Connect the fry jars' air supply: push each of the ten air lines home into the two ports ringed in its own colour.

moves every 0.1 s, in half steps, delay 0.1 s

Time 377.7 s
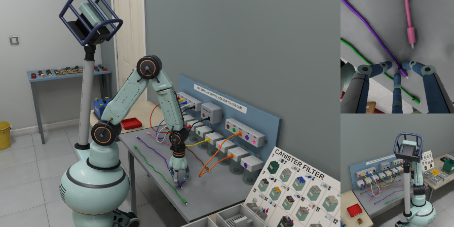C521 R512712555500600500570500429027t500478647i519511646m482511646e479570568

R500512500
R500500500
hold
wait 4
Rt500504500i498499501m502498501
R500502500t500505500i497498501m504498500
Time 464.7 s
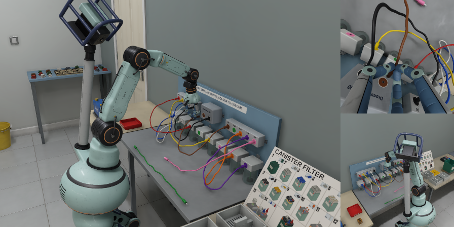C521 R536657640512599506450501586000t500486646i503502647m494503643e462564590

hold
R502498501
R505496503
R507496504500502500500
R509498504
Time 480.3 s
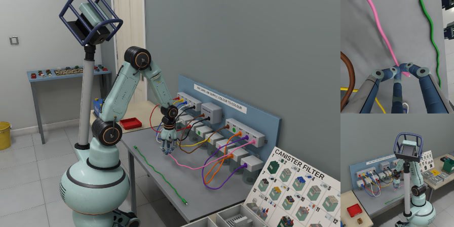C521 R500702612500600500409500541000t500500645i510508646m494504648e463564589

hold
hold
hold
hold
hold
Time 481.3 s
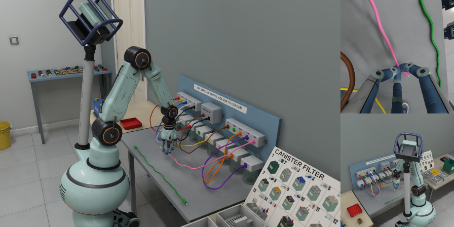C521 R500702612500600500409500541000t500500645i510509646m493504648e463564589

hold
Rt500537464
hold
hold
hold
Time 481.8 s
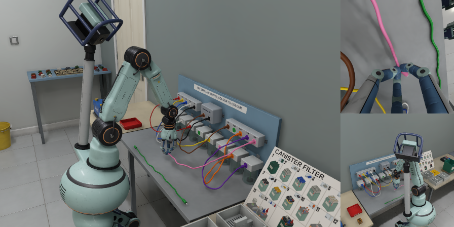C521 R500702612500600500409500541000t500501644i509509646m493503648e463564589

hold
hold
Rt500536465
hold
hold
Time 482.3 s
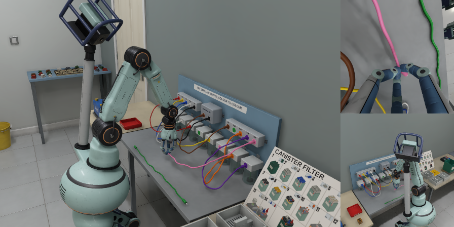C521 R500702612500600500409500541000t500502644i509509646m493503648e463564589

hold
hold
R503484486500502500500
R506470474500506500500
R506466470504516497500
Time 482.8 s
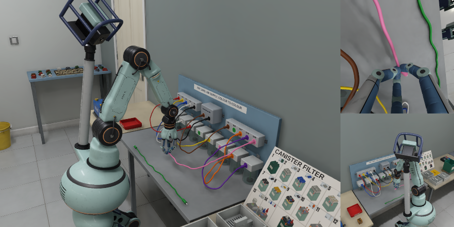C521 R501698609500600500410500543000t500501644i509509646m493503648e461562586

R508466470506528496500
R513468475506536496500t500535468i460473452m546475441
R516470477506536496500t500531474i463475461m543476451
R521470477506536496500t500527479i468478469m539479461
R522470478504536496500t500522485i473481477m534482470
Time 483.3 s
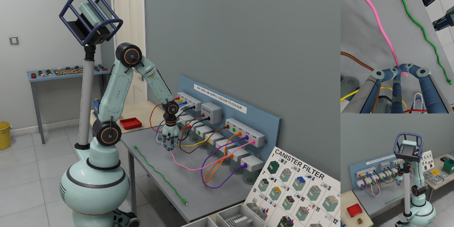C521 R505690602504600506427499569000t500501645i509509646m492503648e453558580

R527472482503536495500t500518488i477483482m530484475
R530474486504536493500
R533476488504536493500
R534478490504534493500
R536478491504534493500
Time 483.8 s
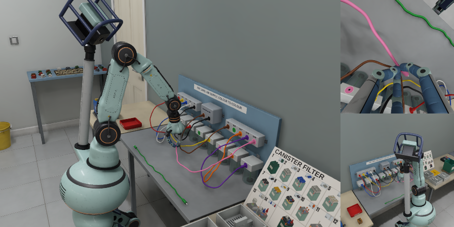C521 R514682598512599507455499589000t500500646i511509646m492504649e449557577

R538478492504536493500
R538478495502536492500
R537480494501536494500
R537480494502536492500
R537482494502536492500
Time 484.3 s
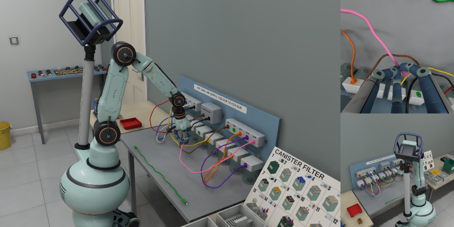C521 R524676597521598504487499599000t500500646i511509646m492504649e449557577

R540484496500536491500
R541490498499536493500
R542496501499536493500t500520487
R543500504497536492500
R541506507497536492500
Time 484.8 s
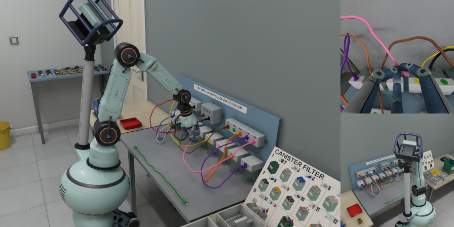C521 R536674596528596495521499598000t500500646i511509647m492504649e454558579

R542510510497538492500
R538516513497536492500
R536520513497536492500
R534524513497536492500
R534526508496534494500
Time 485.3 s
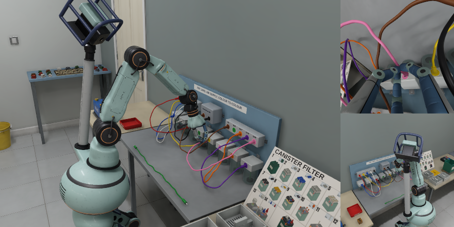C521 R547679599531593483553498585000t500501646i511509646m492504649e465564585

R536532496496528494500
R537540485497520496500
R532536480499510497500
R526526484
R513512491
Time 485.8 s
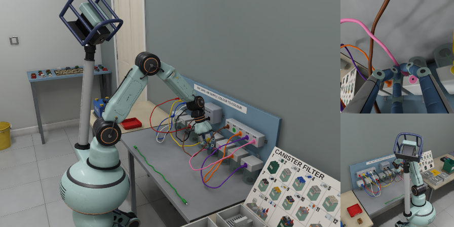C521 R555688596530592476566498575000t500501646i511509646m492504649e476571589

hold
hold
R500500500
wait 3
R502500501500498500500
R504500504499492497500
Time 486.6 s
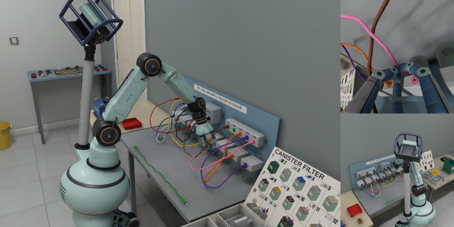C521 R556688596531592477565497576000t500501646i511509646m492504649e476571589

R506498505501488494500
R509498504502488492500
R509498504501488494500
R509498504501486494500
R509500504500490496500
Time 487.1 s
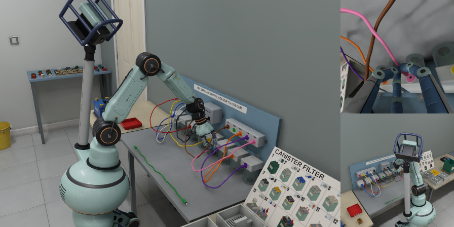C521 R558688597538590481556494582000t500501646i511509646m492504649e475571588

R509502504501496498500
R510502503
R509502500
R506502501
R505500503
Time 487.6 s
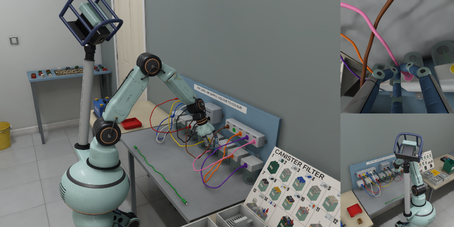C521 R561688598540590482554493584000t500501646i511509646m492504649e476571588

R507500504t500524482i471481475m535480468
R507500504t500527478i467478469m539478461
R510500507t500531474i464477463m542477454
R513498509t500533470i461475457m545475447
R515498510t500536466i459474451m547475440
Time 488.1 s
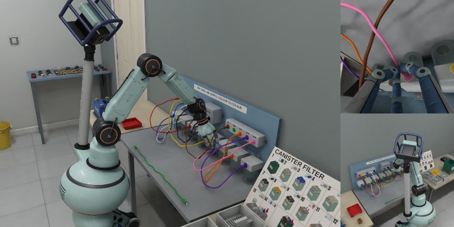C521 R562688599539590482554493584000t500502645i510508646m492503648e477572589

R515500510t500536464i458474447m547475436
R500500500500500500500
R500498500501500498500
Rt500535465m547474437
hold
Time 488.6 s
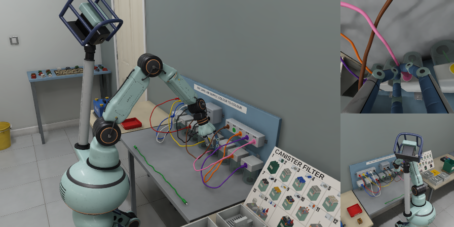C521 R562688599539590482554494584000t500502644i509508646m492503648e477572589

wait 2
R504498502501500498500
R507498504502500496500
R512496504503498495500
R516496508
R520498510501500498500
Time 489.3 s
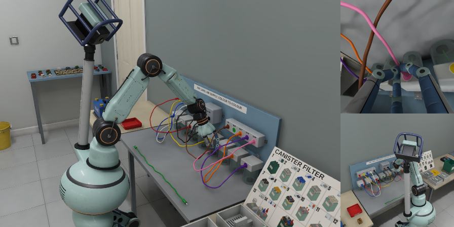C521 R562688599541590483553492585000t500502644i510507646m492503648e477572589

R523498512
R525496513
R529496514t500535466i459475450m547475440
R529496517t500534470i461477456m545477446
R526500515t500531474i463479462m543478453
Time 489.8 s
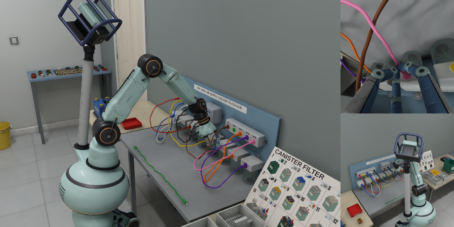C521 R563688600540590482553493584000t500501645i510505646m492502648e478573589

R530500515t500529477i466482468m540480459
R504504502500500500500t500526481i469485474m537482466
R502502501501500498500t500524484i473488479m534485472
Rt500519488i477490484m529487478
R505502503t500515491i482493488m525489482
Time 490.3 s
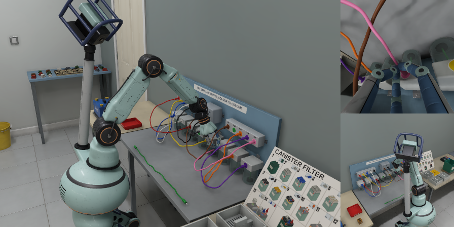C521 R564688600539590482553494584000t500500646i511503646m491502649e478573589

Rt500511494i487496492m520492487
Rt500507497i492499496m515494492
R505502503501500498500t500505498i494500497m513495493
R500500500502500496500t500500499i497501498m508498494
R493500496t500486501i505506500m497504497
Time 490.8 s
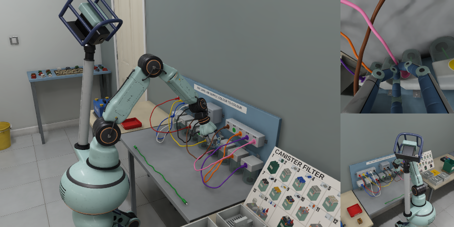C521 R563687600541590483553492584000t500500646i511504645m490504649e478572589

R487500494t500475501i511509501m488509497
R482500491t500473502i512509502m487510499
R479496492t500484500i509506501
R479490494m494504500
R475478501t500499500
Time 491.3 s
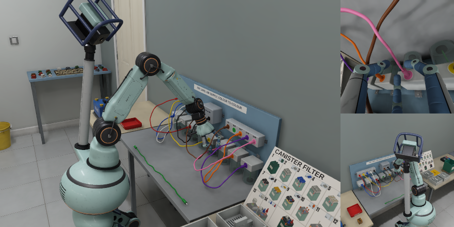C521 R559686598541589483553492584039t500472647i524514647m477514647e474570588

R470466512
R455446513
R441432506
R432430488500502500500
R434436467501506503500
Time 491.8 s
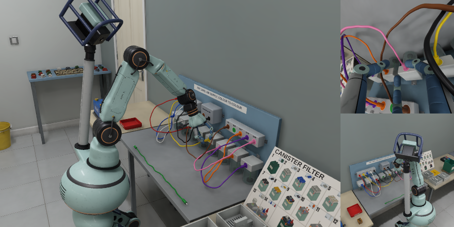C521 R545672599542589483554491584040t500472647i524514647m476514646e458560583

R443454453504518506500
R456480444504530509500
R467498441504536511500
R473508437506538510500
R477514435507538508500
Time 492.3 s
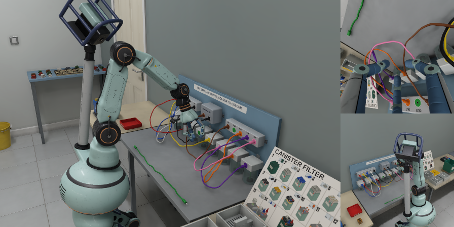C521 R533666584530593478574492567040t500472647i524514647m476514646e447556577

R477516435507538508500
R478518437507536508500
R478518437507536508500
R479518436508538506500
R479518436509538504500
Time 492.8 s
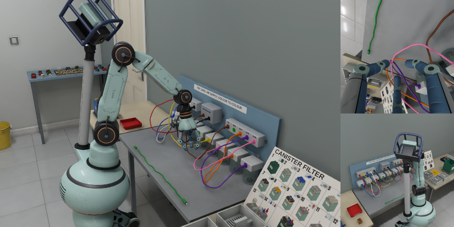C521 R527671565515596477593494536040t500472647i524514647m476514646e449556575

R479518436509536504500
R480522434509536504500
R482526437509536504500
R484530438510538503500
R485534441508538502500
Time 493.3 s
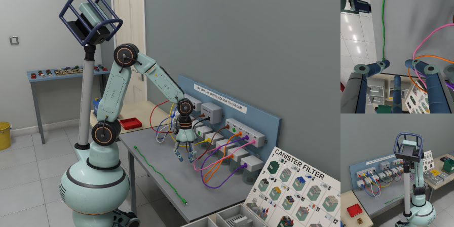C521 R521678548505599484600496501040t500472647i524514647m476514646e455558572

R486538439509538500500
R488540443511536501500
R490542444509536500500
R489544445510536498500
R489546450510536498500
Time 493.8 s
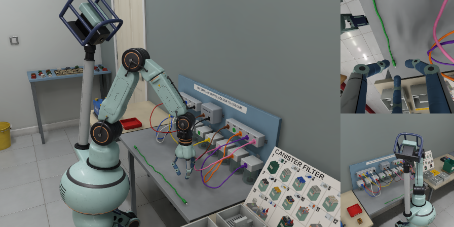C521 R518689532500600493594498466040t500472647i524514647m476514646e466562564

R490554453508534497500
R493560461506528496500
R496556478504518497500
R497548492
R498528499
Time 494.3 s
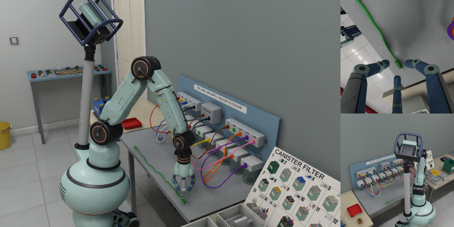C521 R516704524501600499584499446040t500472647i524514647m476514646e477569555

R500510500
hold
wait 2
Rt500505500i496497500m504498500
R497504501
R496508500502498501500t500505500i496497500m504498500
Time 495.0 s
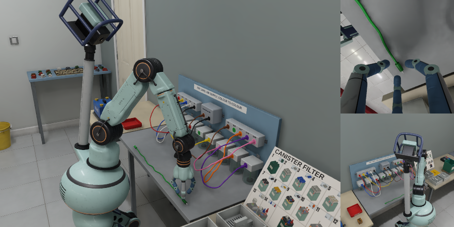C521 R516706524501600498584498446035t500475647i523513647m478513646e478570554

R494510499t500508497i490494496m510494496
R495510497t500502499i497499499m502498499
R496510500502498501500t500499501i501501501m499500501
R496512500i503502502
R498512499t500498501
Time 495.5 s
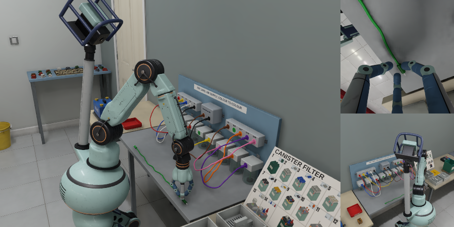C521 R515709524500600500585500448025t500479646i518510646m482510646e480572553

R500510500
R500510500
R500512500
R500512500
R500510500
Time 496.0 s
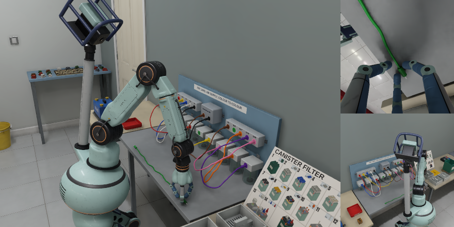C521 R515712524500600500585500448027t500478647i519511647m481511647e482573552

R500510500
R500512500
R500500500
hold
hold
